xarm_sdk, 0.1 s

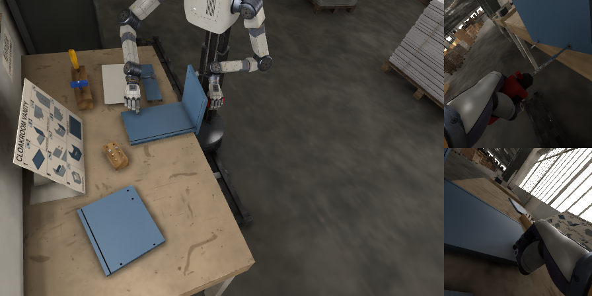R 661 -55 875, 38 28 -88, 71 52 47, 0, tips 21 44 80, 17 49 125, 6 44 75, -10 41 66, -23 39 60. L 339 210 815, 14 1 -99, -70 -71 -11, 1, tips 16 -36 122, 20 -56 122, 5 -46 121, -12 -55 122, -29 -57 109. Base. Camera 1457 639 1888, -63 -17 -76, -44 88 16
right.set_servo_cartesian([661.2, -55.3, 874.7, 151.9, -0.2, 126.1])
right.set_gripper_position(0)
right.move_thumb(21.3, 43.9, 80.3)
right.move_index(17.0, 48.8, 124.7)
right.move_middle(6.0, 43.9, 74.6)
right.move_ring(-9.8, 40.6, 66.2)
right.move_little(-22.7, 38.9, 59.7)
left.set_servo_cartesian([338.8, 209.9, 814.6, -173.8, -5.5, -45.3])
left.set_gripper_position(6)
left.move_thumb(15.6, -35.6, 122.0)
left.move_index(20.1, -56.5, 121.6)
left.move_middle(4.7, -46.0, 121.1)
left.move_ring(-12.4, -55.2, 121.9)
left.move_little(-28.6, -57.0, 109.2)
base.move(0.0, 0.0, 0.0)

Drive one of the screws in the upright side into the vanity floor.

right.set_servo_cartesian([659.5, -58.3, 853.8, 153.9, 0.0, 125.9])
right.move_thumb(22.0, 44.5, 80.7)
right.move_index(17.7, 41.6, 122.4)
right.move_middle(5.9, 43.2, 74.6)
right.move_ring(-9.8, 40.1, 66.8)
right.move_little(-22.6, 38.9, 59.6)
left.set_servo_cartesian([337.9, 212.0, 814.6, -174.0, -5.1, -45.3])
left.set_gripper_position(0)
left.move_thumb(14.6, -60.6, 111.0)
left.move_index(20.1, -48.5, 119.6)
left.move_middle(4.7, -46.0, 121.2)
left.move_ring(-12.4, -55.5, 121.9)
left.move_little(-27.6, -54.8, 108.5)
base.move(0.0, -0.1, 0.0)
